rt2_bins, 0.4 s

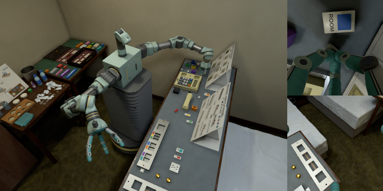R 484 -683 437, 76 -43 -49, -64 -63 -44, 142, tips 0 -82 147, 71 41 147, -71 41 147. L 516 555 27, -5 7 -100, 51 86 4, 0, tips 0 8 147, 7 -3 147, -6 -4 146. Base. Camera 876 -893 1182, -42 56 -71, 83 56 -6

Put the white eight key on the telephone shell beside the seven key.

0 128 128 128 128 128 128 0 128 128 128 128 128 128 128 128 128 108 131 131 128 128 128 255 128 128 128 128 128 128 128 128 128 128 128 128
